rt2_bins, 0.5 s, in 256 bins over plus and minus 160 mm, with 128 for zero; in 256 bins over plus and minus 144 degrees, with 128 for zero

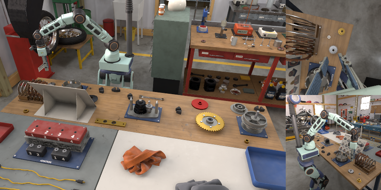R 288 -498 184, -1 1 -100, -90 -44 0, 41. Base. Camera 1823 559 1111, -81 -12 -58, -17 99 3

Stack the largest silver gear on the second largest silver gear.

0 127 127 89 128 128 128 179 128 128 128
